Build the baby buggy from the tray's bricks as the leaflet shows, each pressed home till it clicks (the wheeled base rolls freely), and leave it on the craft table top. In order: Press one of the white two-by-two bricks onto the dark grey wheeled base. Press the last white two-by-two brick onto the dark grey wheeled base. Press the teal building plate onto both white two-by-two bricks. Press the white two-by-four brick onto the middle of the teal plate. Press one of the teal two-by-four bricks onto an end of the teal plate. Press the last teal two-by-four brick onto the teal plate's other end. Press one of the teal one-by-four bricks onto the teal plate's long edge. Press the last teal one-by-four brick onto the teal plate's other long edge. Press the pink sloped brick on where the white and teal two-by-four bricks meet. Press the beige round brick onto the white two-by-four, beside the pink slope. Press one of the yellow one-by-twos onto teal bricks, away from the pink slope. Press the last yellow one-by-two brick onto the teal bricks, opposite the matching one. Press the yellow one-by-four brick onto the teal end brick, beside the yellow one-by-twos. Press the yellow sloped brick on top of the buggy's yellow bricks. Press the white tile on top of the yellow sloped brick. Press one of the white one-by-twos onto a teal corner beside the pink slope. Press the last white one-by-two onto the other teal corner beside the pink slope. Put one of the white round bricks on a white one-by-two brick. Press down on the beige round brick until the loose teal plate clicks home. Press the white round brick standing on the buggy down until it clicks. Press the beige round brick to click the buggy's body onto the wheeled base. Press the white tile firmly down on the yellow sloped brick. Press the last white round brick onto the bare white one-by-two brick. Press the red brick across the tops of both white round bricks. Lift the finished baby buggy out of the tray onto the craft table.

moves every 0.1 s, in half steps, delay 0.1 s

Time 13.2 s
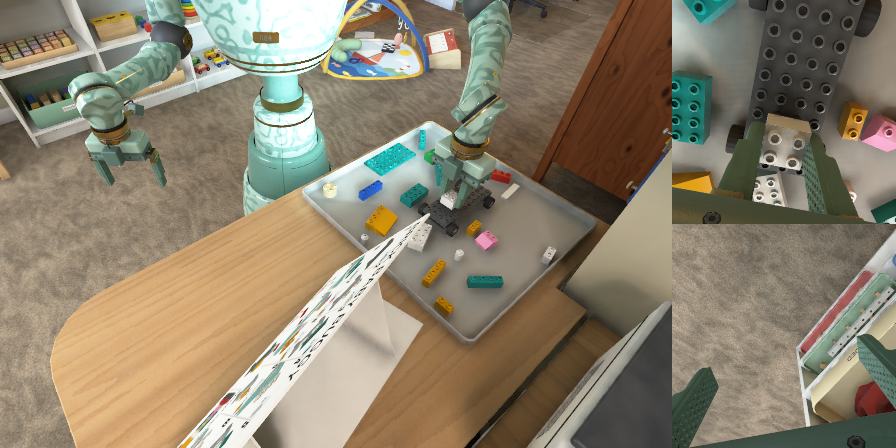C548 R387660425500600501600500498110e403607495 L563653404500600499564500423030e578577472

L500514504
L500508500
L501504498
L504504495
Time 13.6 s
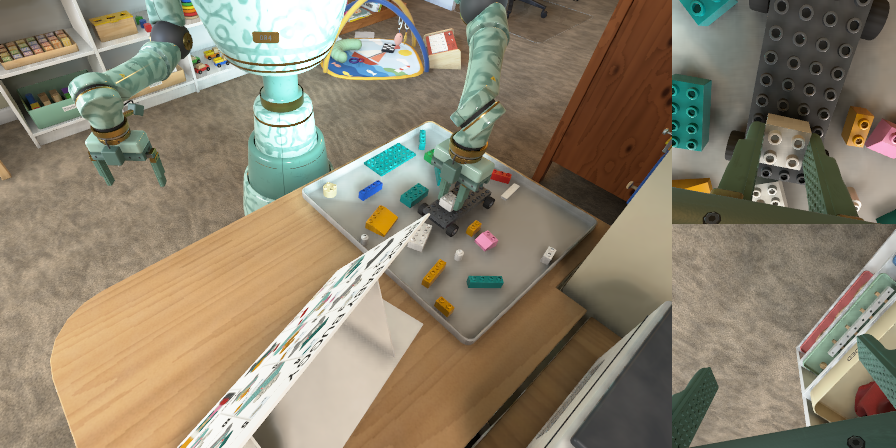C548 R387660425500600501600500498110e403607495 L562655405499600500564500423030e577578472

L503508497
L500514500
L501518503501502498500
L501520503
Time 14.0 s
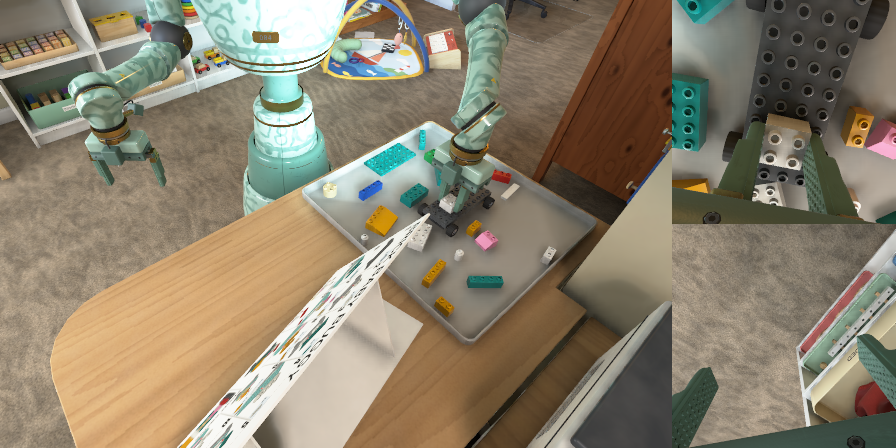C548 R387660425500600501600500498110e403607495 L563656404499600500564500423030e576578471

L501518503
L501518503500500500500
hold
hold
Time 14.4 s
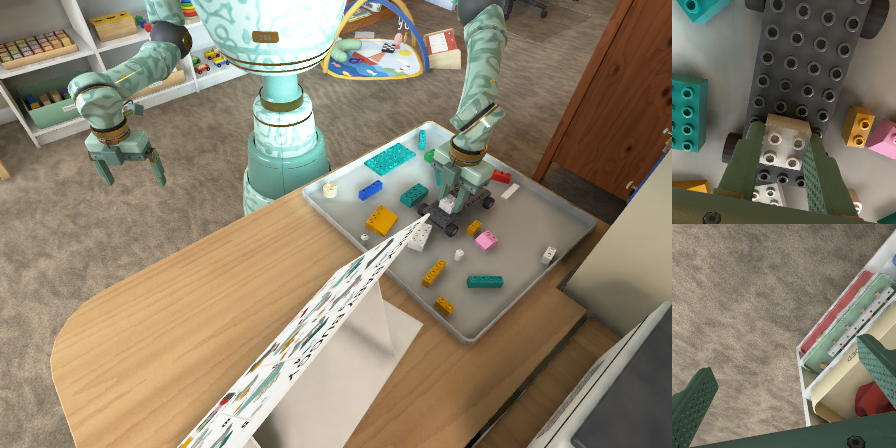C548 R387660425500600501600500498110e403607495 L563656404500600500564501423030e575578471

hold
L502510505
L502502505500500500510
L501500503500500500507
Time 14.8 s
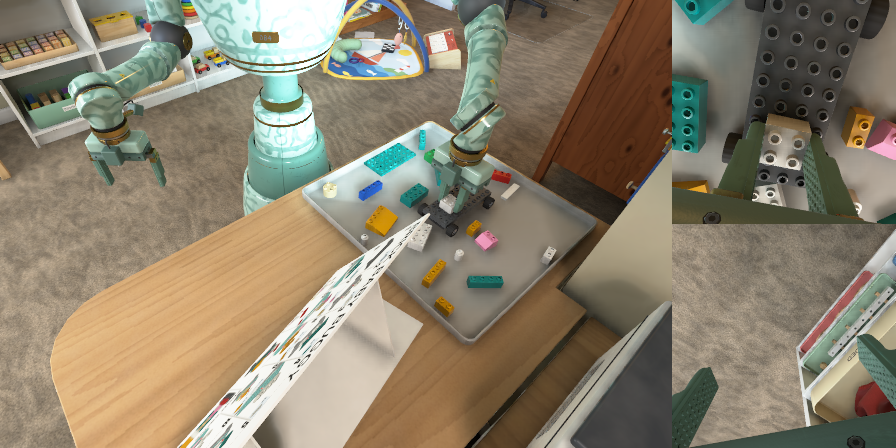C548 R387660425500600501600500498110e403607495 L563656404499600500564501423036e576578471

L500494500
L498480504
L502466512500498500500
L514464539500490500500
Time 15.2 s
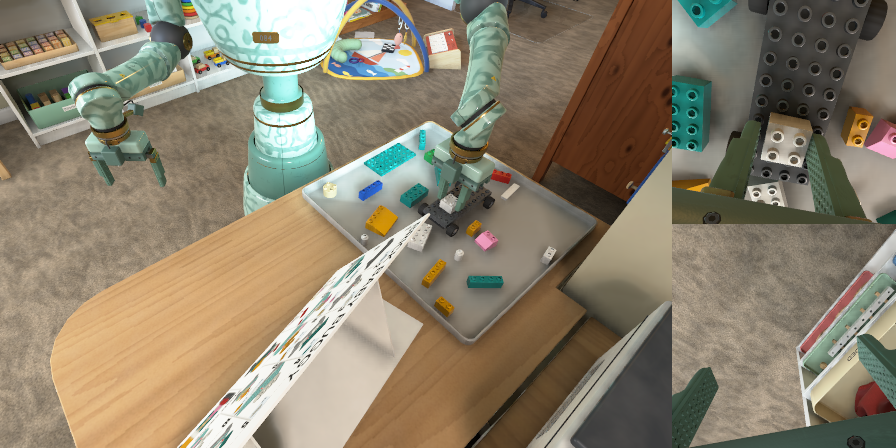C548 R387660425500600501600500498110e403607495 L563654405499600500564501423037e577577472

L523472568500482500500
L532490594500470500500
L535506608500458500509
L537518613501454503500
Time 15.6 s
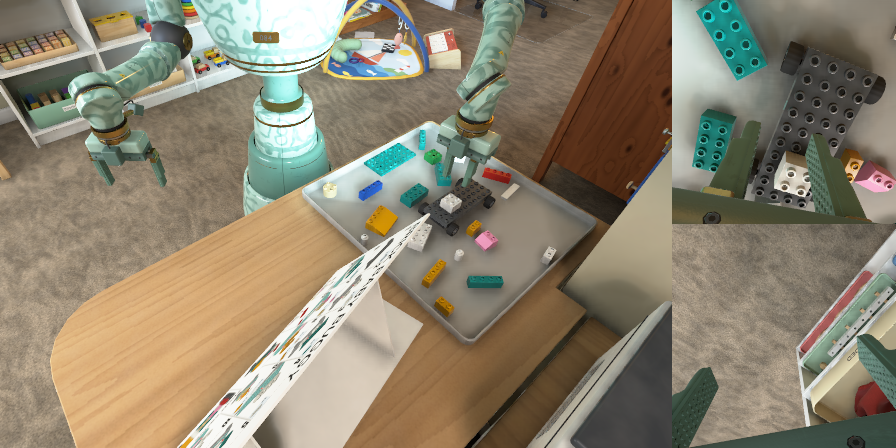C548 R387660425500600501600500498110e403607495 L568649420500600500576500435037e587570483

L537522613501454503500
L535522606502456501500
L530520598500460500500
R500500500 L526516583500468500500
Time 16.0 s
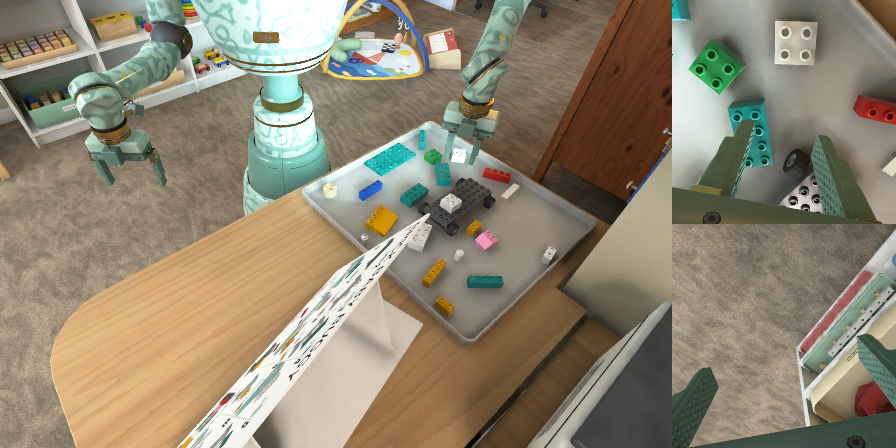C548 R387659425500600501600500498110e403607495 L576654442500600500593500463046e596558496

L522514566502476501500
L515512546502486501500
L511510531
L504504517
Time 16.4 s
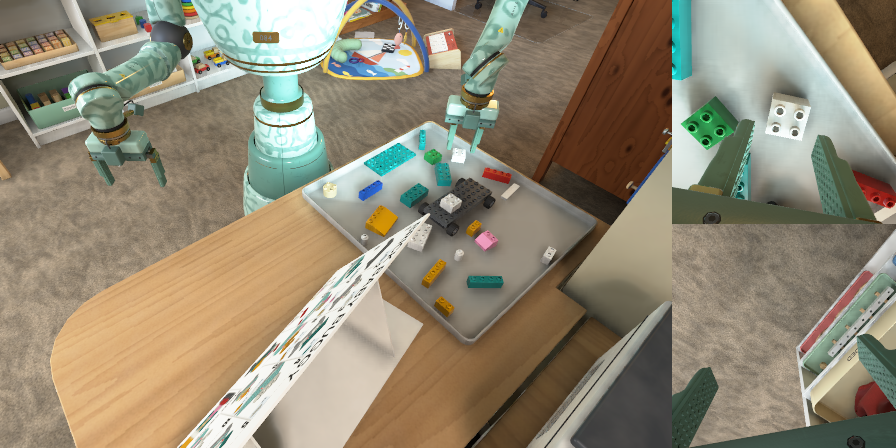C548 R387660425500600501600500498110e403607495 L580657455500600500597500477046e599549500

L502500505
hold
hold
L498514499500498500500
L498528499
